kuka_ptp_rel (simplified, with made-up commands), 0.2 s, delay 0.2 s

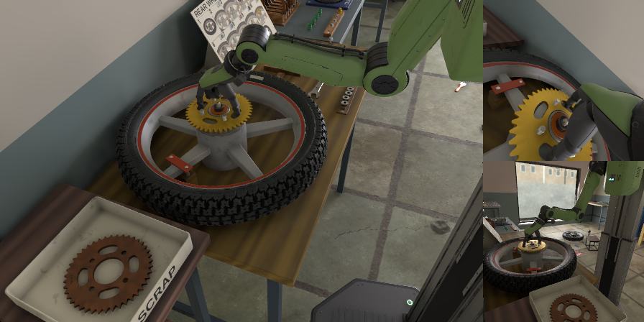R joints 12 11 92 -68 10, 552 -256 164, -1 -8 -100, 98 -18 1, 62, tips 14 -6 124, 15 97 126, 7 44 65, -10 42 59. Torso joints 896. Base. Camera 287 535 777, 19 -69 -70, -98 -21 -6

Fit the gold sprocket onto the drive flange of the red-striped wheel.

PTP_REL {A1 0.01, A2 0.14, A3 0.42, A4 -0.43, A5 0.06}
GRIP(48.7)
SET_thumb({thumb_x 0.3, thumb_y 13.9, thumb_z 1.8})
SET_index({index_x -0.4, index_y -13.0, index_z 2.2})
SET_middle({middle_x 0.0, middle_y -1.1, middle_z 1.5})
SET_ring({ring_x 0.0, ring_y -1.5, ring_z 1.1})
